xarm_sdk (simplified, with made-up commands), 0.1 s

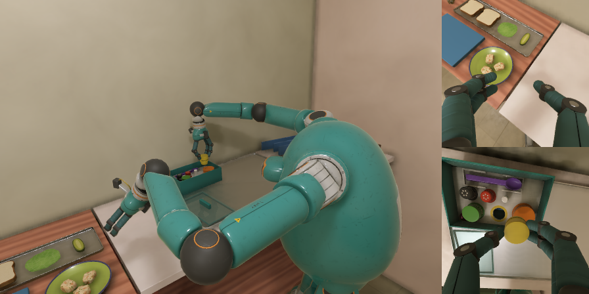R 566 -304 152, -2 -3 -100, -38 -92 4, 33, tips 0 -25 145, 12 25 146, -12 26 147. L 545 329 196, 64 -1 -77, -1 -100 1, 60, tips 0 39 146, 12 -39 147, -12 -38 147. Base. Camera -18 896 689, 35 -87 -35, -93 -35 -6
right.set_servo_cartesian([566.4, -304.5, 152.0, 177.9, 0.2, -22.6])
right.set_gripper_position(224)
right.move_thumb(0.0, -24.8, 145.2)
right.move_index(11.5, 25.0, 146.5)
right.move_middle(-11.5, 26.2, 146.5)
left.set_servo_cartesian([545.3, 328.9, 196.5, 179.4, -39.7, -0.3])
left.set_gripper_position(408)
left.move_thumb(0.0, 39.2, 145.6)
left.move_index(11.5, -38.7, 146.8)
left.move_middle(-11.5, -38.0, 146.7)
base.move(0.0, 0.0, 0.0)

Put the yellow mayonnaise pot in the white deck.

right.set_servo_cartesian([577.9, -285.8, 146.2, 177.8, 0.0, -13.0])
right.set_gripper_position(119)
right.move_thumb(0.0, -9.1, 140.1)
right.move_index(11.5, 12.4, 143.3)
right.move_middle(-11.5, 11.7, 142.5)
left.set_servo_cartesian([545.3, 328.9, 196.4, 179.4, -39.7, -0.3])
left.set_gripper_position(410)
left.move_thumb(0.0, 39.5, 145.6)
left.move_index(11.5, -38.4, 146.9)
left.move_middle(-11.5, -38.4, 146.8)
base.move(0.0, -0.2, 0.0)
